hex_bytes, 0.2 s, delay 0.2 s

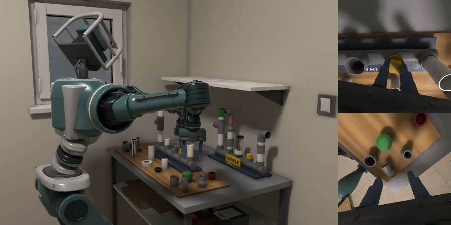R 103 412 1313, 0 100 1, 100 0 -3, 54. L 73 464 1612, 0 100 0, 25 0 -97, 23. Base. Camera 568, 0 17 99, 100 -1 0

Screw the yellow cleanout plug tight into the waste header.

80080080080080080081C8078087FE8057E48049E5800800800
